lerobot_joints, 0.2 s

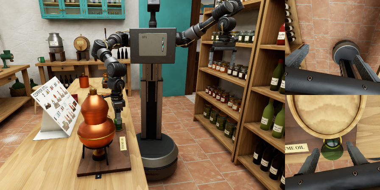R joints 84 14 -113 58 -66 8 28, 628 -208 84, 1 0 -100, -94 -33 -1, 66. L joints -42 137 44 104 -73 29 142, 498 390 386, 0 0 -100, 0 -100 0, 110. Torso joints 783. Base. Camera 1528 -32 542, -94 -3 -33, -3 100 -1
{"right_j1.pos": 84.3, "right_j2.pos": 14.0, "right_j3.pos": -113.4, "right_j4.pos": 58.0, "right_j5.pos": -65.7, "right_j6.pos": 7.6, "right_j7.pos": 27.7, "right_grip.pos": 60, "left_j1.pos": -42.4, "left_j2.pos": 136.9, "left_j3.pos": 44.1, "left_j4.pos": 104.1, "left_j5.pos": -72.6, "left_j6.pos": 29.4, "left_j7.pos": 141.8, "left_grip.pos": 100, "t1.pos": 782.8, "forward.pos": 0.0, "left.pos": 0.0, "turn_left.pos": 0.0}

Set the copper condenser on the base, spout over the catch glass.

{"right_j1.pos": 87.8, "right_j2.pos": 17.1, "right_j3.pos": -110.8, "right_j4.pos": 64.8, "right_j5.pos": -69.5, "right_j6.pos": 6.6, "right_j7.pos": 31.8, "right_grip.pos": 60, "left_j1.pos": -42.4, "left_j2.pos": 136.9, "left_j3.pos": 44.1, "left_j4.pos": 104.2, "left_j5.pos": -72.6, "left_j6.pos": 29.3, "left_j7.pos": 141.9, "left_grip.pos": 100, "t1.pos": 782.9, "forward.pos": 0.1, "left.pos": 0.0, "turn_left.pos": 0.0}
